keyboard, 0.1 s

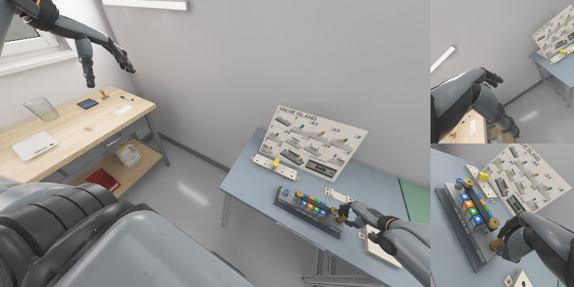R 528 634 171, 0 100 -1, 8 1 100, 11, tips 16 34 122, 25 64 124, 6 60 123, -13 40 64. L -295 167 420, 0 100 0, -51 0 -86, 96, tips 17 13 122, 29 -106 123, 6 -107 125, -18 -107 121. Base. Camera 720, 0 73 68, 100 0 0

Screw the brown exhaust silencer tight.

R> a1 e11 x11 index 0 -1 0 middle 0 -2 0 ring 0 0 -1
